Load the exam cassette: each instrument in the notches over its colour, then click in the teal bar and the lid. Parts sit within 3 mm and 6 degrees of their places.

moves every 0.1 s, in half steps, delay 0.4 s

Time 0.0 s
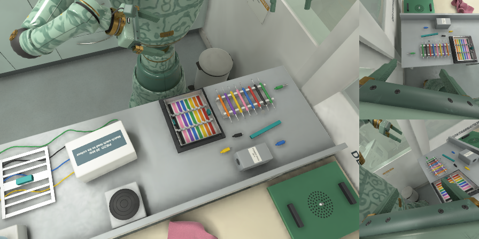C563 R497641390582553521513518403110e393653390 L608643429511582444401507491110e613602531

hold
R496502495500504500500 L498506496
R491508486499508502500 L497518488500498500500
R481514469498516503500 L495536474498494499500
R470522450498526506500 L492556457500492497477
R462528440497532508500 L490570446500490497500
R460532436497534508500 L487576443497490498469
R460532436497534508500 L483576445494488498500
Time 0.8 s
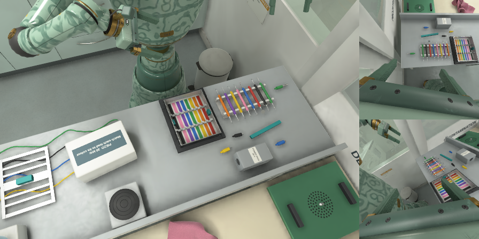C563 R496641389583553519510518402110e392652391 L607644427511582445401507491110e614603529

R460532436497534508500 L476576448494488498478
R459530435497534508500 L475578447494488498500
R460532433497536508500 L475578447491488498477
R460532433495536506500 L474576448490488500500
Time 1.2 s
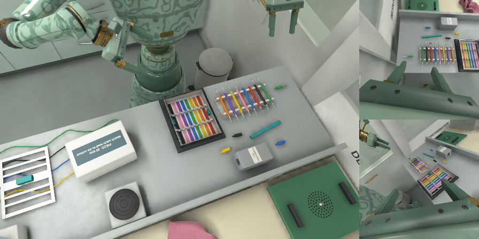C563 R488647377582557499488516402110e383650398 L605659417516582445402508484064e623612514

R459530435495534506500 L473576450490488503500
R458530436497534508500 L472576454489490504500
R459532435496536509500 L474572458488492506500e482562464
R460532436496536509500 L480556470489494504500
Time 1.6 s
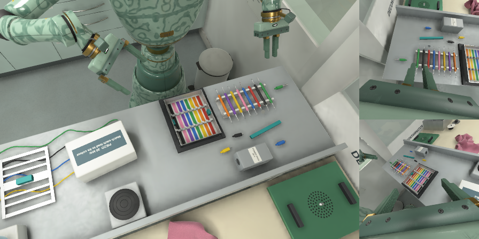C563 R479655360574562475459512409110e377647403 L600678404522579442404508474019e628631497

R460530436497534508500 L487538480493496502500
R461528439497532508500 L494520491496498502500
R463528443497532508500
R472522454496526505500 L499500502
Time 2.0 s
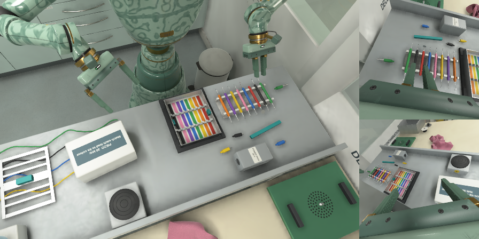C563 R470661348563565458440507421110e375646405 L595693395523576439405503468019e625647487

R480514470498518503500 L499500502
R489506484
hold
hold
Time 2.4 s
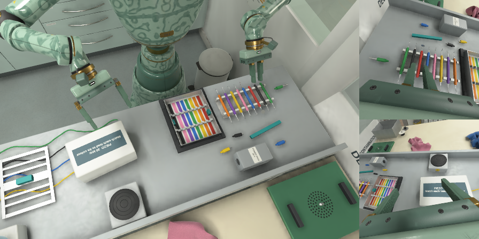C563 R461668333546567441420502440110e377649404 L593698392523574437406500466019e623652485

hold
hold
hold
hold
hold
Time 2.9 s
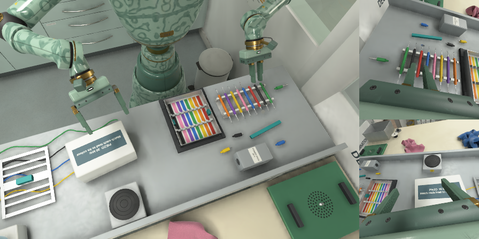C563 R459670330542567438417500444110e378650404 L593698392523574437406500466019e623652485

L501508496
L501520488
L500536480
L499546477
L499544484
L499534494
L498524499
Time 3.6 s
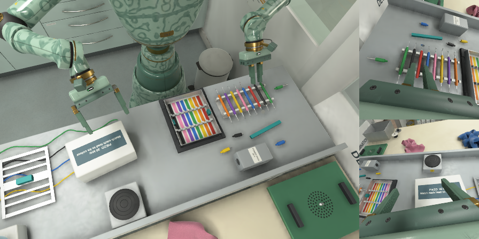C563 R459670330542567438417500444110e378650404 L593700391523574437406500466019e622653484

L499518502
L499510502
hold
hold
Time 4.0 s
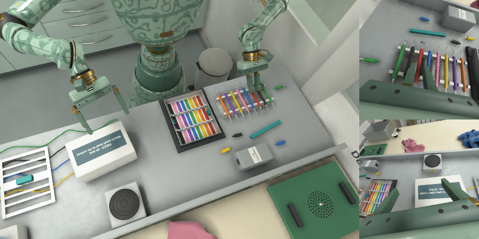C563 R459670330542567438417500444110e378650404 L593709388523574437406500466019e620658482

hold
hold
L500498500500502500481
hold
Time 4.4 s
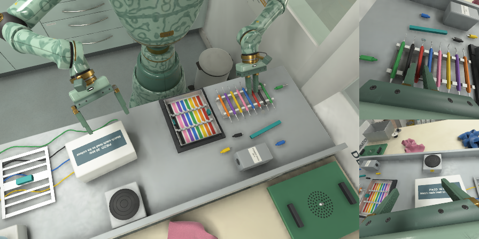C563 R459670330542567438417500444110e378650404 L593712388523574437406500466019e619659482

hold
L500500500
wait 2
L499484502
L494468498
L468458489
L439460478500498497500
